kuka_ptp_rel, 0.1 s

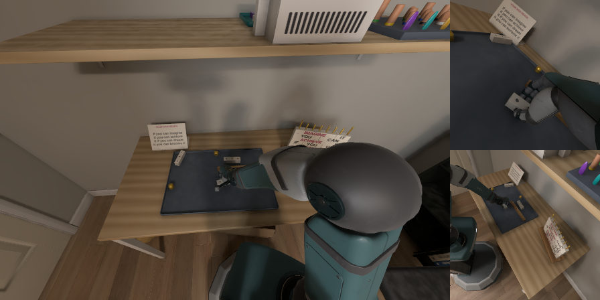R joints -50 18 133 -9 13, 341 373 785, -9 11 -99, 77 64 0, 20, tips 15 30 124, 23 64 125, 7 64 125. Torso joints 487. Base. Head 26 49. Camera 11 207 1437, 60 28 -75, 43 -90 0

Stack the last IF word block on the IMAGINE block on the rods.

PTP_REL {A1 -0.39, A2 -0.04, A3 -0.09, A4 0.09, A5 -3.45}
GRIP(4.5)
